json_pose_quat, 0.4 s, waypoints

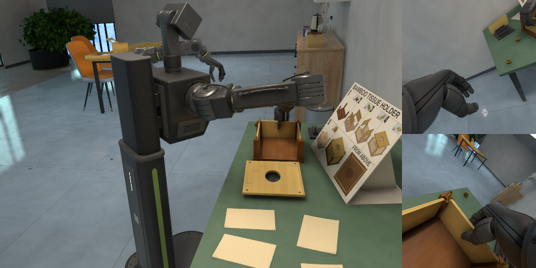R 468 -117 69, -3 3 -100, 47 88 1, 1, tips 13 32 105, 17 48 106, 3 45 104, -11 41 102, -24 42 92. L 448 309 205, 0 -1 -100, -92 39 0, 20, tips 12 -23 104, 18 -55 106, 3 -56 106, -11 -56 102, -23 -58 92. Base. Camera -497 -1117 592, 47 80 -37, 85 -52 -6
{"right": {"position": [0.468, -0.117, 0.069], "rotation": [0.018, -0.242, -0.970, -0.010], "gripper": 0.001, "thumb": [0.013, 0.032, 0.105], "index": [0.017, 0.048, 0.106], "middle": [0.003, 0.045, 0.104], "ring": [-0.011, 0.041, 0.102], "little": [-0.024, 0.042, 0.092]}, "left": {"position": [0.448, 0.309, 0.205], "rotation": [0.003, 0.553, -0.833, 0.003], "gripper": 0.020, "thumb": [0.012, -0.023, 0.104], "index": [0.018, -0.055, 0.106], "middle": [0.003, -0.056, 0.106], "ring": [-0.011, -0.056, 0.102], "little": [-0.023, -0.058, 0.092]}, "base": [0.000, 0.000, 0.000]}

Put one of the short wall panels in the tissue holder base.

{"right": {"position": [0.467, -0.117, 0.064], "rotation": [0.017, -0.242, -0.970, -0.010], "gripper": 0.005, "thumb": [0.013, 0.030, 0.105], "index": [0.018, 0.049, 0.106], "middle": [0.003, 0.046, 0.104], "ring": [-0.011, 0.044, 0.102], "little": [-0.024, 0.045, 0.092]}, "left": {"thumb": [0.012, -0.023, 0.105]}}
